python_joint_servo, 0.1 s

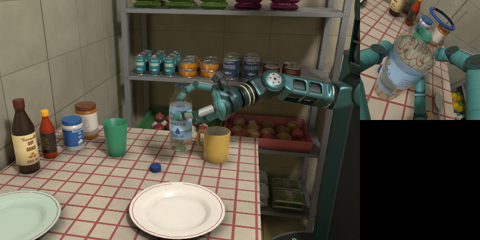R joints 35 -9 111 43 -33 56, 467 -275 178, 57 -78 -27, -80 -60 3, 62, tips 0 -52 152, 26 15 151, -30 17 151. Torso joints 684. Camera 1057 420 496, -60 -72 -36, -77 64 1
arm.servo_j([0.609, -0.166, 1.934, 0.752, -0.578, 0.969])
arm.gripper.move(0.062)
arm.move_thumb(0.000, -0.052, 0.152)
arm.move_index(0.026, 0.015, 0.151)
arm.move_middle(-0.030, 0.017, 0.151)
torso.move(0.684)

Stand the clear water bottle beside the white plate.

arm.servo_j([0.462, -0.218, 1.943, 0.599, -0.467, 1.123])
arm.gripper.move(0.046)
arm.move_thumb(0.000, -0.035, 0.150)
arm.move_index(0.019, 0.001, 0.147)
arm.move_middle(-0.031, 0.009, 0.150)
